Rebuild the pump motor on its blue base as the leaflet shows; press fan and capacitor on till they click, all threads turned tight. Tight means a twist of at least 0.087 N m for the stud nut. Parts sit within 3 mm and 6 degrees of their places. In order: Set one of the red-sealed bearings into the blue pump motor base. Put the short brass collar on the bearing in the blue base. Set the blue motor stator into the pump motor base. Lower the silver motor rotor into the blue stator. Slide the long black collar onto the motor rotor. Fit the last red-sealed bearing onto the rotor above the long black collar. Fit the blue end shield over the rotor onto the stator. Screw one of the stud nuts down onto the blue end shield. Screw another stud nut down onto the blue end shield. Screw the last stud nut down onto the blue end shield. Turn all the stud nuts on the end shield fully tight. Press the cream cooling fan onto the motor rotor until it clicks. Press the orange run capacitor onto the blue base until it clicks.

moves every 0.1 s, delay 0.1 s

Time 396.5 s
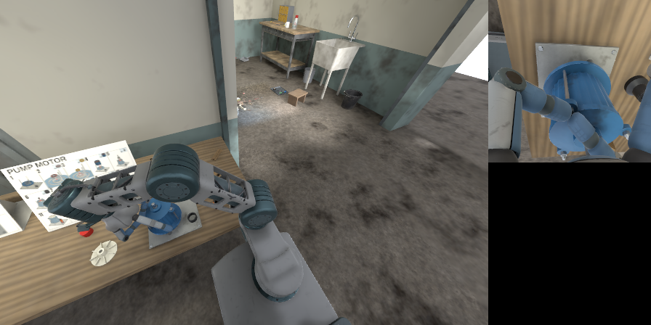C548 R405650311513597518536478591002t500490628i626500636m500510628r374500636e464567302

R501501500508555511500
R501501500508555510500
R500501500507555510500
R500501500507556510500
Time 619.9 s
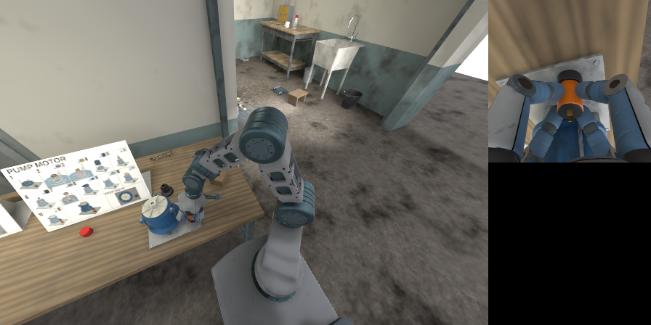C548 R442668327471596494444478420027t500478657i523500657m500524657r477500657e511556320

R501501500t500496500i504500500m500504500r496500500
Rt500494501i507500500m500506500r494500500
R501499500t500493501i507500500m500506500r493500500
R500491500i505500500m500504500r495500500
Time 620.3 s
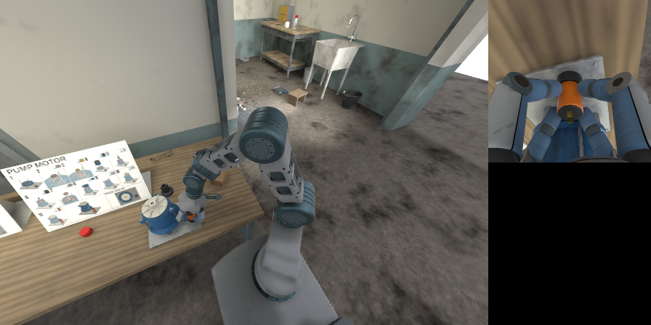C548 R442669327471595494444478420038t500472657i528500657m500529657r472500657e511556320

R501482500i502500500m500501500r498500500
R501477500
R501476501500500499500
R502475501500502496500
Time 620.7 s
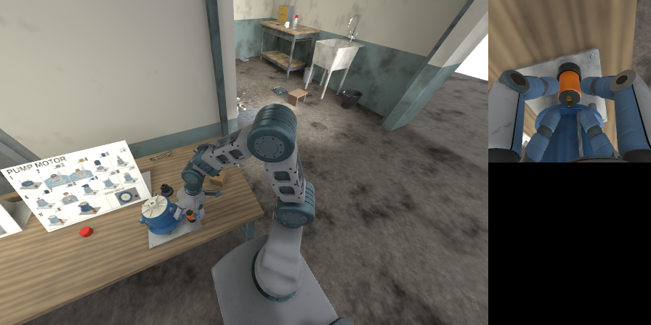C548 R442661327471595494444478420044t500469658i531500657m500531657r468500657e515554319

R504472501500505493500
R508465500501509487500
R510460500502512482500
R510464501502512482500
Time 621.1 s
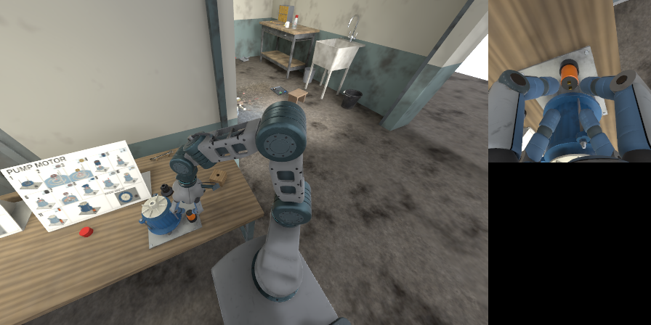C548 R445648327483599497435487425044t500469658i531500657m500531657r468500657e519551317

R508473501502509486500
R505485500501505492500
R502495500
hold
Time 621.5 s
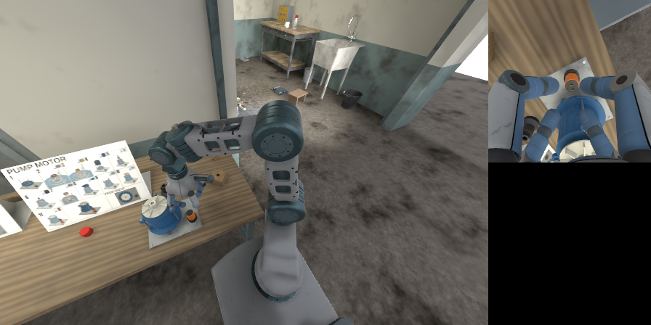C548 R449638328499600500426500433044t500469658i531500657m500531657r468500657e517550317

R500500500
hold
R500492500t500488500i512500500m500512500r488500500
R500478500t500476500i524500500m500524500r476500500
R495464503t500469500i531500500m500531500r469500500
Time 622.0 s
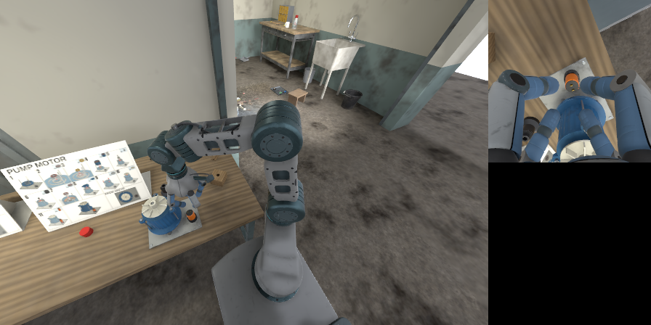C548 R449637328500600500426500433048t500466658i533500657m500533657r467500657e517550317

R486456509
R481459514
R479469515
R485481511r498500500
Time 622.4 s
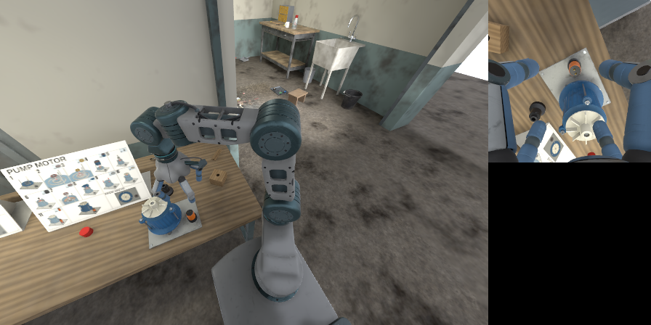C548 R444620331499600500426500433107t500436658i562500658m500562657r438500657e515550317

R492492505
hold
R500500500
hold
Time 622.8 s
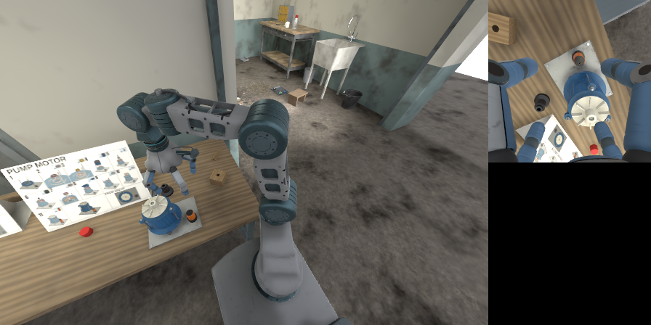C548 R440615334500600500426500433109t500435658i564500657m500564657r436500657e511551318

hold
hold
hold
hold
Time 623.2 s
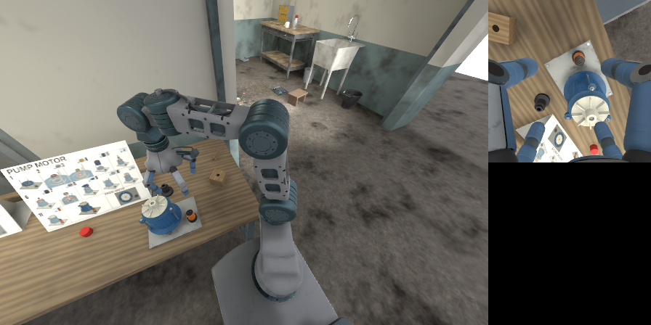C548 R440615334500600500426500433109t500435658i564500657m500564657r436500657e511551318

hold
hold
hold
hold
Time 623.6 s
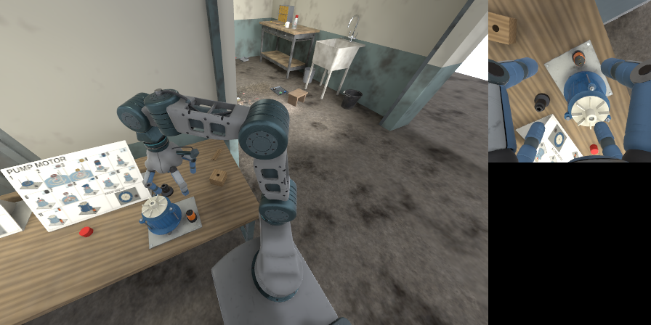C548 R440615334500600500426500433109t500435658i564500657m500564657r436500657e511551318

done
